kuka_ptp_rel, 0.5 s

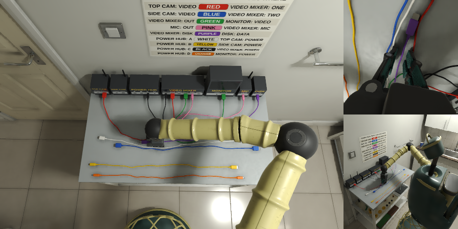R joints 107 34 59 118 -87 -65 -9, 620 -62 20, 1 0 -100, 100 -2 1, 25. Torso joints 612. Base. Camera 371 -115 1119, 33 -1 -94, -4 -100 0

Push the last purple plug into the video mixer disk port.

PTP_REL {A1 -0.67, A2 -4.84, A3 1.52, A4 -2.14, A5 1.14, A6 -0.04, A7 2.59}
SET_torso({t1 -2.5})
